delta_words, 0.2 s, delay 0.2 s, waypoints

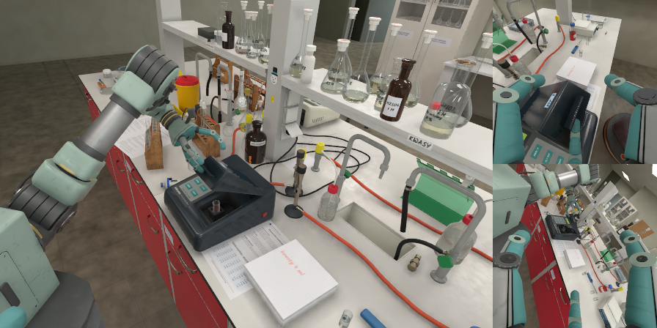R -195 299 93, 17 30 94, 98 -18 -12, 142, tips 0 -82 147, 71 41 147, -71 41 147. L -95 497 754, 72 51 -48, -27 -43 -86, 101, tips 0 59 147, 51 -29 146, -51 -29 146. Camera 1723, 3 56 83, 100 -5 0

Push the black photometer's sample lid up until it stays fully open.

R right 0 tipaway 0 L right 60 up 70 away 40 tipaway 1 ccw 5 tipleft 2 close 2t500501501i500500500m504500501
